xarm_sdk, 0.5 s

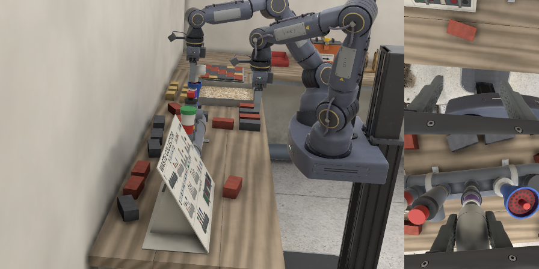R 561 -98 331, 0 0 -100, -1 -100 0, 39. L 322 160 322, 0 0 -100, 0 -100 0, 78. Base. Camera 415 1753 859, 5 -92 -38, -100 -7 5
right.set_servo_cartesian([561.4, -97.8, 331.0, -179.9, 0.2, -0.3])
right.set_gripper_position(298)
left.set_servo_cartesian([322.2, 160.4, 322.2, -180.0, 0.1, -0.1])
left.set_gripper_position(604)
base.move(0.0, 0.0, 0.0)

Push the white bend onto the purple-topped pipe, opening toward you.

right.set_servo_cartesian([561.1, -97.3, 317.8, -179.9, 0.1, -0.2])
right.set_gripper_position(221)
left.set_servo_cartesian([322.7, 160.0, 321.6, -180.1, 0.1, 0.0])
base.move(-0.1, 0.1, 0.0)
